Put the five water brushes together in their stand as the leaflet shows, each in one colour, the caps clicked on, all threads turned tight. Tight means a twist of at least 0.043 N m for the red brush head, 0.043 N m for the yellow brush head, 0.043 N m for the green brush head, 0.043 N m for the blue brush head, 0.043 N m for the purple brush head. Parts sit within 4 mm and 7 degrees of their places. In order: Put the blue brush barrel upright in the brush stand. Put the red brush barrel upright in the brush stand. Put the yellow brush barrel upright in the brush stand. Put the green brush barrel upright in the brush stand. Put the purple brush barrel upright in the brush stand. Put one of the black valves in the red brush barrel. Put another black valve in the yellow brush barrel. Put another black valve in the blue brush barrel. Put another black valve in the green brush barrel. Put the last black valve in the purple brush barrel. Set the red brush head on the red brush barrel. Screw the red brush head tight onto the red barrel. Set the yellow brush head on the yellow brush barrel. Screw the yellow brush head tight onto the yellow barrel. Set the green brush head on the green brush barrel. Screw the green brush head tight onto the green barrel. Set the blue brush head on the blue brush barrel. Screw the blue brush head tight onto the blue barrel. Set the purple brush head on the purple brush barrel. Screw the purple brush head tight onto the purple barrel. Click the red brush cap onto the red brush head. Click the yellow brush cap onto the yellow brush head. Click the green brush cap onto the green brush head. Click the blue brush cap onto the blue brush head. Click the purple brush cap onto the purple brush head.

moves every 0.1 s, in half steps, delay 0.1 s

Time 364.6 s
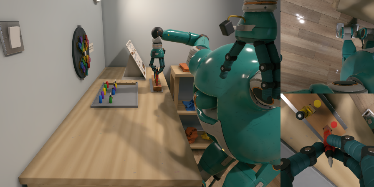C520 R528578557501600500574499433005t500488645i512506645m488513647e599535573 L562534358500600500475500597126t500575645i512426647m488426647e599513305

R503500501503594501500t500513494i500498499m500482492e502508499
R500500500503566501500
R500500500500544500500t500513494i500501501m500480491
R500500500500500500500
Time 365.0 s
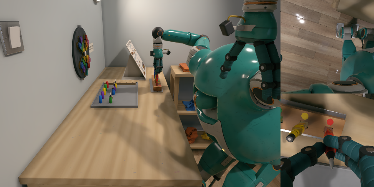C520 R529579557500600500524500403003t500489644i512503643m488515647e600535573 L562534358500600500474500597126t500575645i512426647m488426647e599513305

hold
hold
hold
hold
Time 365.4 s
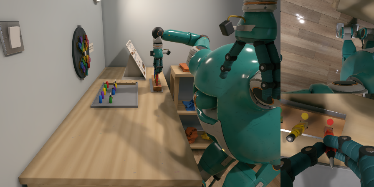C520 R529579557500600500527500404002t500489644i512503644m488515647e600535573 L562534358500600500474500597126t500575645i512426647m488426647e599513305

Ri500503501m500479490
hold
hold
hold
R500500500500506500500
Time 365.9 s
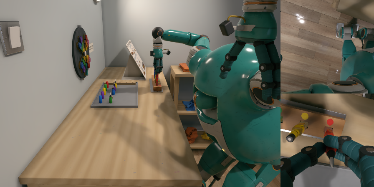C520 R529579557500600500527500404002t500490644i512503643m488514647e600535573 L562534358500600500474500597126t500575645i512426647m488426647e599513305

R500500500500512500500
R500500500500516500500i500504502
R500500500500514500500
R500500500500508500500
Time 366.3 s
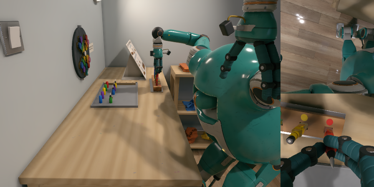C520 R529579557501600500520499402002t500490644i512503643m488514647e600535573 L562534358500600500474500597126t500575645i512426647m488426647e599513305

hold
Ri500505503
hold
Rt500509496i500504502m500484494
Rt500503498i500501500m500494498
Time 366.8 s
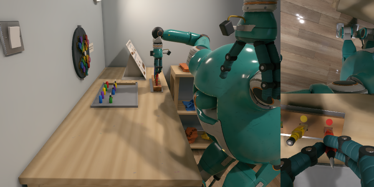C520 R529579557501600499517499401002t500490644i512503644m488515647e600535573 L562534358500600500474500597126t500575645i512426647m488426647e599513305

Rt500499500m500501500
Rt500498500i500503500m500502500
Rt500497500i500505500m500502499
Rt500496500i500506501m500503499
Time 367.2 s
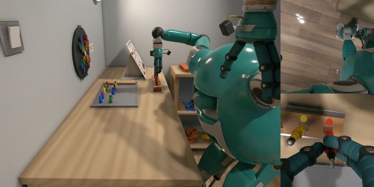C520 R529579557501600499517499401006t500488644i512503643m488518648e600535573 L562534358500600500474500597126t500575645i512426647m488426647e599513305

Rt500494501i500514503m500504499
Rt500495501i500512503m500502500
Rt500496501i500509502
Ri500505501m500499500
